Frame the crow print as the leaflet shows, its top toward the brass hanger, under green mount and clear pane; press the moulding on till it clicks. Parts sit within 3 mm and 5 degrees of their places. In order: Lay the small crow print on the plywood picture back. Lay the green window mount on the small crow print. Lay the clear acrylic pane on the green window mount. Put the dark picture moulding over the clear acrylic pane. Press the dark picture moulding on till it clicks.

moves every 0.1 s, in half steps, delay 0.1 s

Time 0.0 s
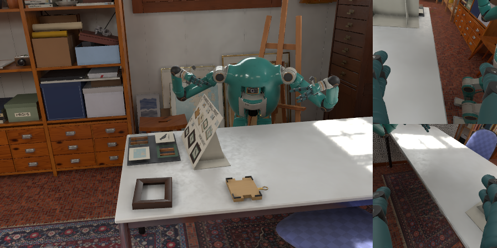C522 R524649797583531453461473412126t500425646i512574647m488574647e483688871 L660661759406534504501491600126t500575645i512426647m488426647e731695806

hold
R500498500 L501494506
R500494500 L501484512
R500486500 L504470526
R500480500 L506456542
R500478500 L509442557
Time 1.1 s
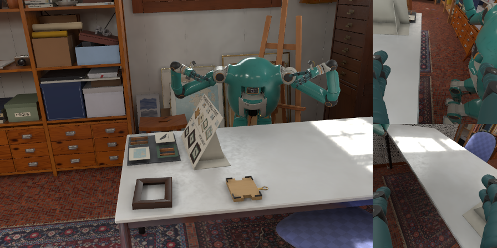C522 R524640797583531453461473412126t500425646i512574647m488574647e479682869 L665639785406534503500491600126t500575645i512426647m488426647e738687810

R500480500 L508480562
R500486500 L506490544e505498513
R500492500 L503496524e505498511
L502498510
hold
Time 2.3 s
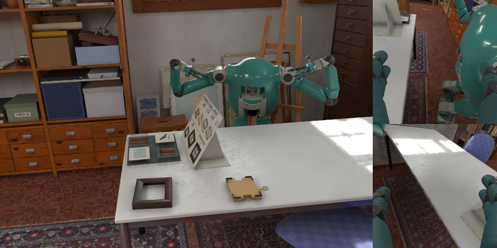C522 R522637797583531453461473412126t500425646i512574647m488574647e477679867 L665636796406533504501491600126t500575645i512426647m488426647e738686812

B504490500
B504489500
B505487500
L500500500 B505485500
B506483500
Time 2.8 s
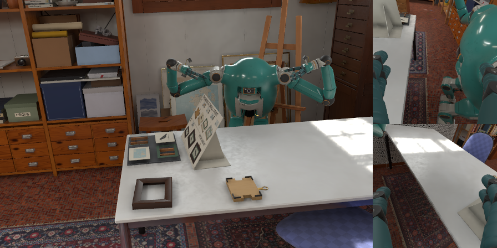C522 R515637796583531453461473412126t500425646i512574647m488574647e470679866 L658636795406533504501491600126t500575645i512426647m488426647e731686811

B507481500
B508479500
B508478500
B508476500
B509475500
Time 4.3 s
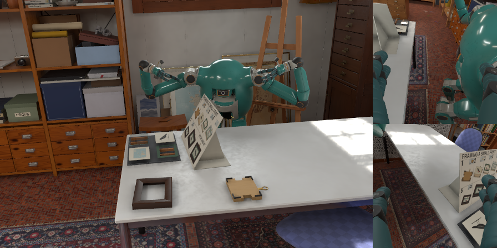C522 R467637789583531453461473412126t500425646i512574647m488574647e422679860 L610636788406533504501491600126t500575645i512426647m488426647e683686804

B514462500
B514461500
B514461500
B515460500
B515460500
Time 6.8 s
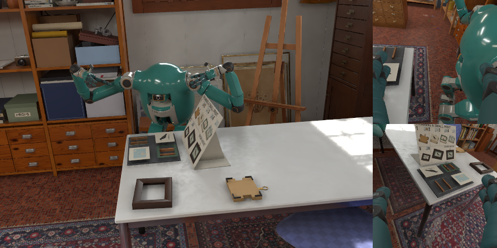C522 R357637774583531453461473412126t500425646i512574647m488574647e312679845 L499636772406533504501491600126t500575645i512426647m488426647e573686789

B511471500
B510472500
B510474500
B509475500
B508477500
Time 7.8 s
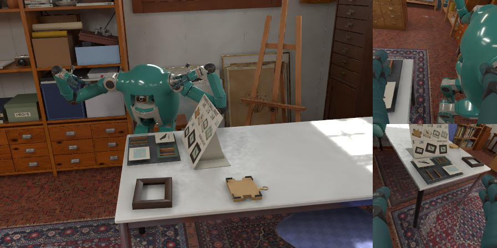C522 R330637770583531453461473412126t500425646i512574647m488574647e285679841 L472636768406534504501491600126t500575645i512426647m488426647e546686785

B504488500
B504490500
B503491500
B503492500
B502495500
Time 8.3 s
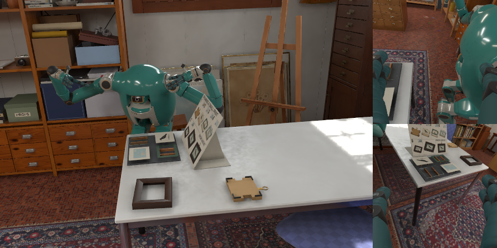C522 R324637770583531453461473412126t500425646i512574647m488574647e279679840 L467636768406534504501491600126t500575645i512426647m488426647e540686784

B501497500
hold
hold
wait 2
E493505
E470520
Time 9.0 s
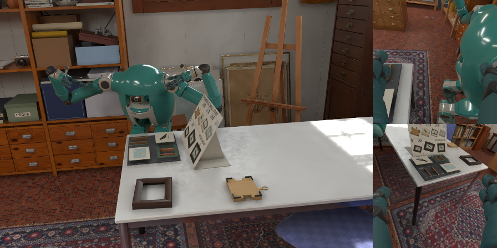C522 R324637769583531453461473412126t500425646i512574647m488574647e278679840 L466636768406533504501491600126t500575645i512426647m488426647e539686784

E439542
E412561
E402568
E414560
E444539
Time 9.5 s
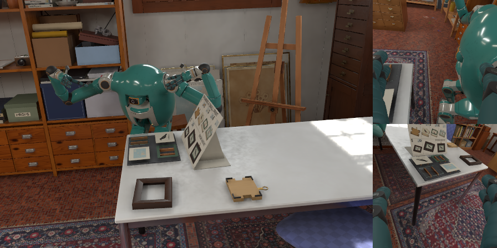C522 R324637769583531453461473412126t500425646i512574647m488574647e278679840 L466636768406533504501491600126t500575645i512426647m488426647e539686784

hold
hold
hold
hold
hold
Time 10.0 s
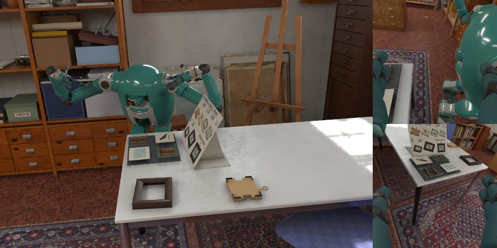C522 R324637769583531453461473412126t500425646i512574647m488574647e278679840 L466636768406533504501491600126t500575645i512426647m488426647e539686784

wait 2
B500499501
B501498502
B501497504
B501496506
B502494508
B503492509
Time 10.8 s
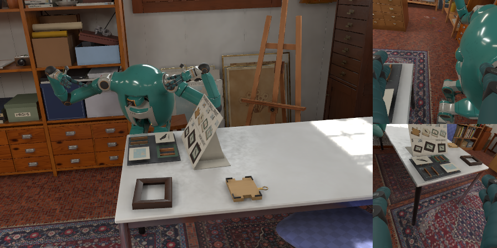C522 R323637768584531455462473412126t500425646i512574647m488574647e276679837 L466636768406533503499491600126t500575645i512426647m488426647e538686786

B503491511
B503490513
B504489515
B504487516
B505486517
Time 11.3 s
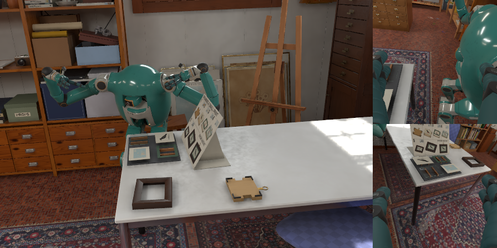C522 R321637762586531459467473410126t500425646i512574647m488574647e271679830 L463636770406533498494491599126t500575645i512426647m488426647e535686792

B505485519
B506484521
B506482523
B506481524
B507480526
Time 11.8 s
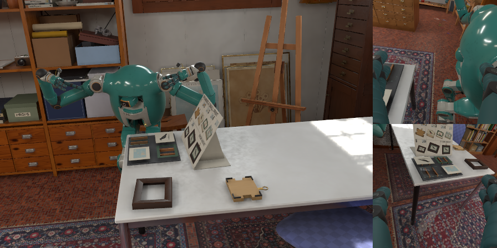C522 R318637753589531466474473407126t500425646i512574647m488574647e263679817 L459636773406533490486491599126t500575645i512426647m488426647e529686800

B508478527
B508477529
B508476530
B509475532
B509475533
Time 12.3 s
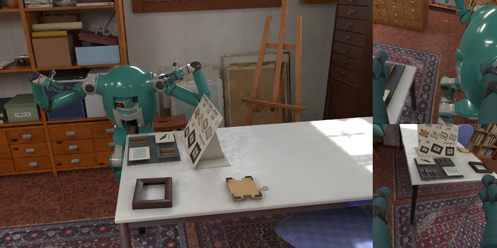C522 R315637741592531476484473405126t500425646i512574647m488574647e253679798 L453636776408533480476491597126t500575645i512426647m488426647e520687811

B510474534
B510472535
B510471537
B510470538
B511469539
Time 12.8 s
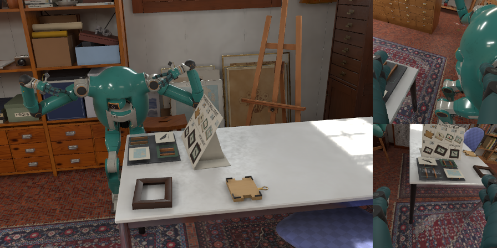C522 R313637726594531489497473404126t500425646i512574647m488574647e245679773 L446636779412533468463491592126t500575645i512426647m488426647e507687822

B512468540
B512468542
B512467543
B512466543
B513465544
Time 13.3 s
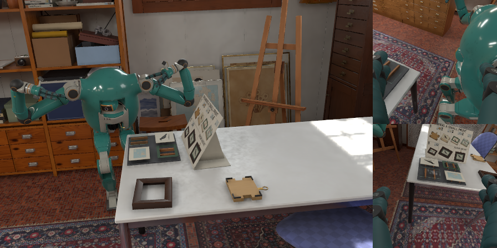C522 R314637708595531504513473405126t500425646i512574647m488574647e239679744 L437636781418533454449491585126t500575645i512426647m488426647e490687833

B513465546
B513464546
B514463547
B514463548
B514462549
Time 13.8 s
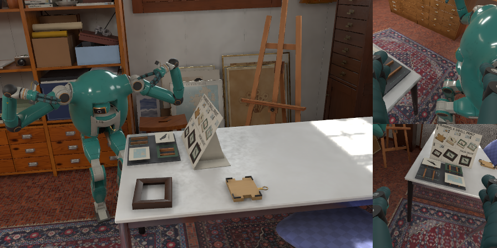C522 R319637688593531520529473408126t500425646i512574647m488574647e238679710 L426636781427533440435491575126t500575645i512426647m488426647e470687842

B514461549
B514461550
B515461551
B515460551
B515460551
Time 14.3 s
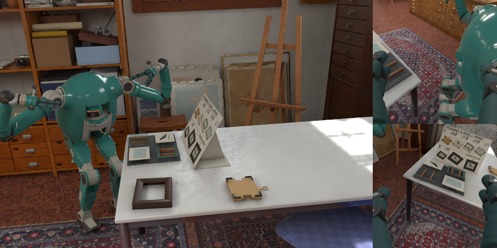C522 R327637668587531537546473415126t500425646i512574647m488574647e244679675 L415636780439533428422491561126t500575645i512426647m488426647e447687848

B515460552
B515460552
B515459552
B515459552
B515459552
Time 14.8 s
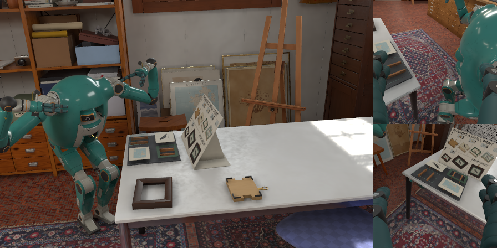C522 R340637649578531554561473426126t500425646i512574647m488574647e256679639 L404636776455533417411491545126t500575645i512426647m488426647e421687849

B516459553
B516459553
B516459553
B515459552
B515459552
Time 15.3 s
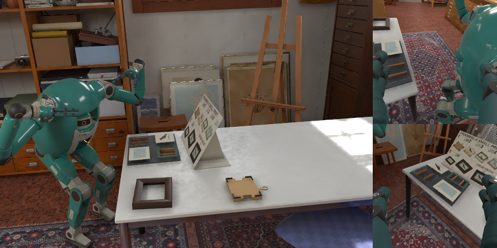C522 R356637633566531568575473440126t500425646i512574647m488574647e276679607 L394636770472533410404491526126t500575645i512426647m488426647e397687845

B515459552
B515460552
B515460552
B515460551
B515460551
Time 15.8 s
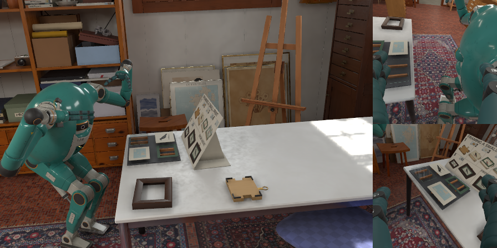C522 R375637620552531580585473455126t500425646i512574647m488574647e302679579 L385636762490533406401491507126t500575645i512426647m488426647e373687836

B515460551
B514461550
B514462549
B514462549
B514462548
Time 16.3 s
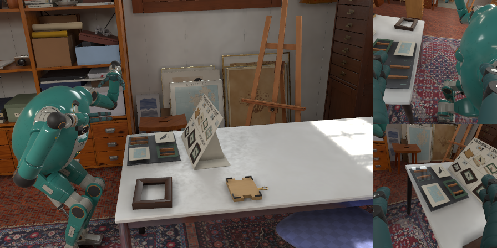C522 R395637612536531588592473472126t500425646i512574647m488574647e331679558 L378636754508533406401491488126t500575645i512426647m488426647e353687824

B514463547
B514464546
B513465546
B513465545
B512466544
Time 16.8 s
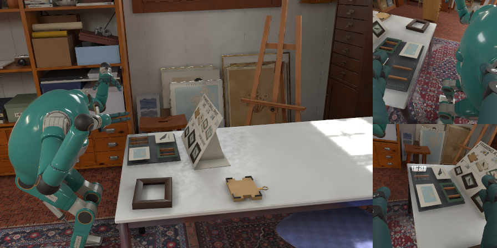C522 R415637608520531593595473488126t500425646i512574647m488574647e361679544 L374636745524533409405491471126t500575645i512426647m488426647e336687809

B512466543
B512467542
B512468541
B511469540
B511470539
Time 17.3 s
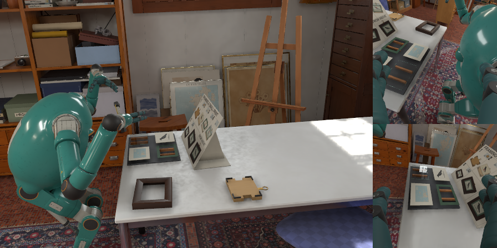C522 R433637607505531595596473504126t500425646i512574647m488574647e390679535 L371636736538533414410491457126t500575645i512426647m488426647e324687794

B510471537
B510472536
B510473535
B509474533
B509475531
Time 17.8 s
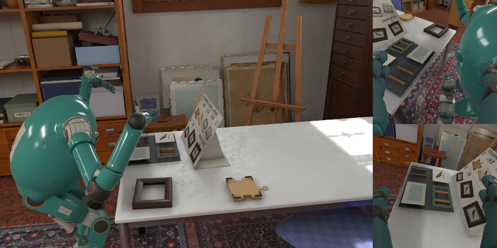C522 R448637609492531595595473516126t500425646i512574647m488574647e415679532 L370636728549533420417491445126t500575645i512426647m488426647e315687779

B508476531
B508477529
B508478528
B507479526
B506481525
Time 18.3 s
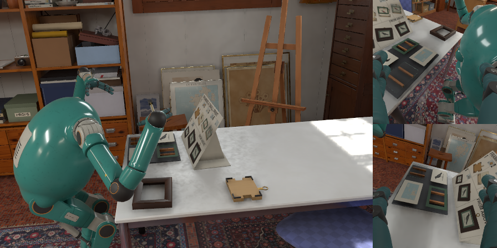C522 R460637611482531593592473527126t500425646i512574647m488574647e436679531 L370636721558533425423491437126t500575645i512426647m488426647e310686767

B506482523
B506483522
B506484520
B505485518
B504487516
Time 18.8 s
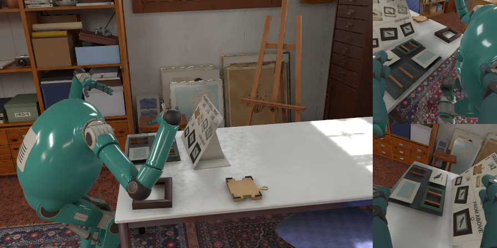C522 R469637614475531592590473534126t500425646i512574647m488574647e451679532 L370636717563533430429491431126t500575645i512426647m488426647e306686757

B504488515
B504490514
B503491512
B502492510
B502493508
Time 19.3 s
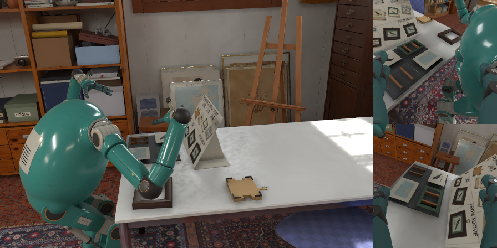C522 R474637617471531590588473538126t500425646i512574647m488574647e460679534 L370636714567533433432491427126t500575645i512426647m488426647e305686751

B502495506
B501497504
B501498503
hold
hold
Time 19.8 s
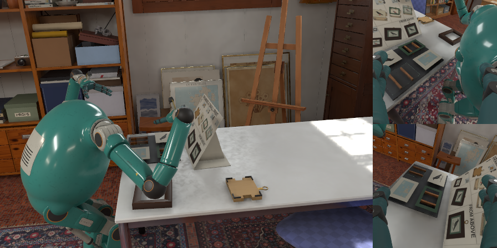C522 R476637617469531590588473539126t500425646i512574647m488574647e463679534 L370636713568533434433491426126t500575645i512426647m488426647e304686749

hold
hold
Rt500499499i500502499m500502499
Rt500492496i500509496m500509496
Rt500482489i500518490m500518490
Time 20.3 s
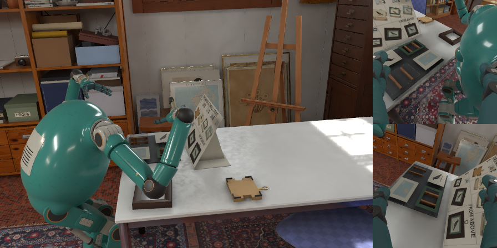C522 R476637617469531590588473539126t500423644i512576646m488576646e463679534 L370636713568534434433491426126t500575645i512426647m488426647e304686749

Rt500477483i500524485m500524485
Rt500480484i500520486m500520486
Rt500489489i500513490m500513490
Rt500495495
hold
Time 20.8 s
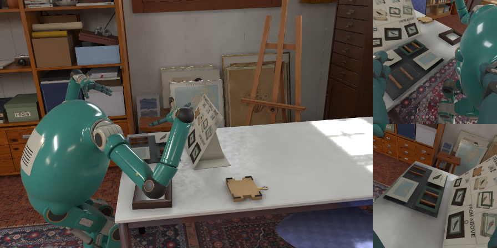C522 R476637617469531590588473539126t500399626i512602629m488602629e463679534 L370636713568534434433491426126t500575645i512426647m488426647e304686749

hold
R499504514496496498500
R497510530491492493500
R494518552485486488500
R490524571479480486500
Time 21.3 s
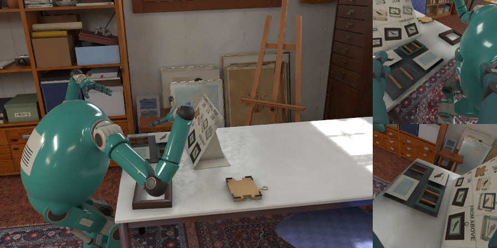C522 R475639623465538586584471546126t500398625i512602629m488602629e466674536 L370636713568534434433491426126t500575645i512426647m488426647e304686749

R487530585476476481500
R486532593474474479500
R489530579480478482500e536388524
R494522558485484486500e519404514
R495518542489490491500
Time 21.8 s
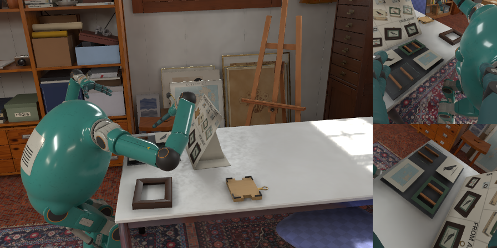C522 R472647644457560568567471569126t500398625i512602629m488602629e477648542 L370636713568534434433491426126t500575645i512426647m488426647e304686749

R496516540491490491500
R496516538491490491500e520460534
R496514540491490491500e528486543
R495522550489488487500
R491532567484482482500
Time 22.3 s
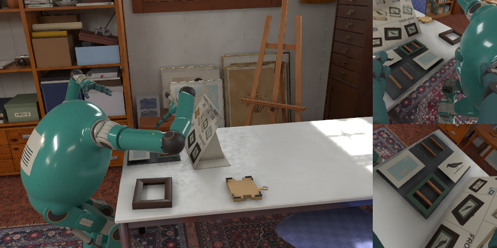C522 R470653655456570557556472578126t500398625i512602629m488602629e485642554 L370636713568534434433491426126t500575645i512426647m488426647e304687750

R487536579482480480500
R484544593478476476500
R481552601477472471500
R481560607477470469500
R482564607479472470500
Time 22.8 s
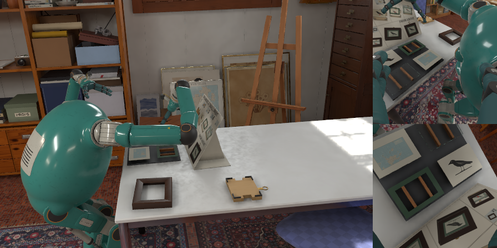C522 R466666679464588530529480593126t500398625i512602629m488602629e495647595 L370636713568534434433491426126t500575645i512426647m488426647e304686750

R483564605481472470500
R481566601481472468500
R481570601483472468500e458490628
R483570599485472468500
R487562587487474470500
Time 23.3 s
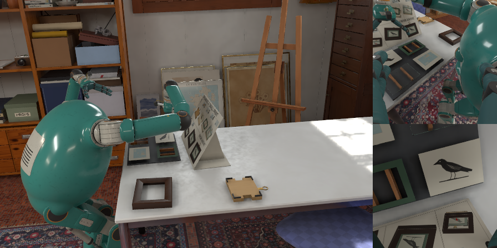C522 R462684706486599507499493600126t500398625i512602629m488602629e485646631 L370636713568534434433491426126t500575645i512426647m488426647e304686749

R488554573491480475500
R492540553494486483500
R494528534497490490500
R498514518
R499504506
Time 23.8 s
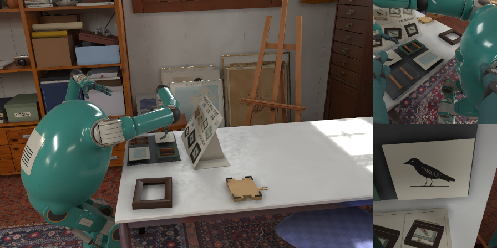C522 R459694719500600500486500599126t500398625i512602629m488602629e475646646 L370636713568534434433491426126t500575645i512426647m488426647e304686749

R500500500500500498500
hold
Rt500503503i500496502m500496502
R498506498t500505505i500494504m500494504
R496512496
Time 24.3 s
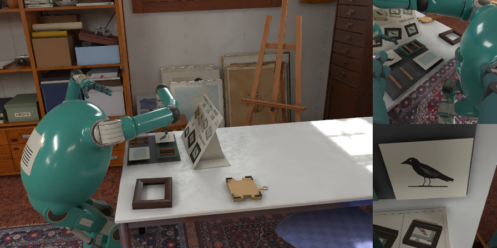C522 R459694718501600500485500599126t500400628i512598631m488598631e475646646 L370636713568533434433491426126t500575645i512426647m488426647e304686749

R493520493t500505504i500494503m500494503
R491526489t500506505i500495503m500495503
R491532489t500506505i500495503m500495503
R491536491t500505504i500495503m500495503
R493536493500498502500t500506504i500496503m500496503
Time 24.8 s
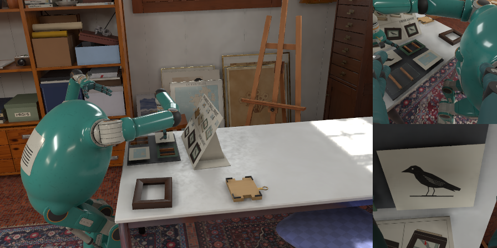C522 R457701716501600500486500599126t500408635i512591635m488591635e476651644 L370636713568533434433491426126t500575645i512426647m488426647e304686749

R496534496t500506504i500494504m500494504
R498526498i500495504m500495504
R498518500t500504503i500495504m500495504
Rt500503502i500495503m500495503
R500502500t500504503i500494504m500494504
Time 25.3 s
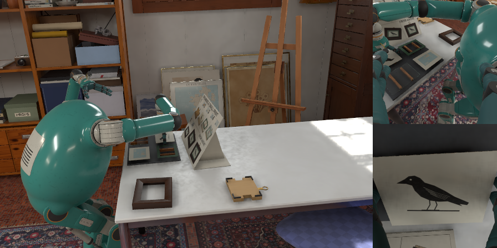C522 R457708715500600500485500599126t500415639i512584641m488584641e476654644 L370636713568533434433491426126t500575645i512426647m488426647e304686749

Ri500494504m500494504
Rt500501500i500499500m500499500
Rt500504502i500497501m500497501
Rt500506503i500496501m500496501
hold
R500496500t500506503i500495502m500495502
R500488500t500506503
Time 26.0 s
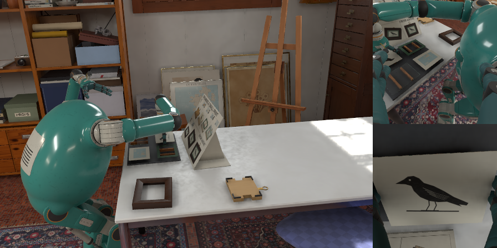C522 R457707715500600500485500599126t500416640i512582642m488582642e476654644 L370636713568533434433491426126t500575645i512426647m488426647e304686749

R500478496502502500500e507482495
R499470488502506500500
R500468466500516500500
R500470442500526500500
R503478416500538500500
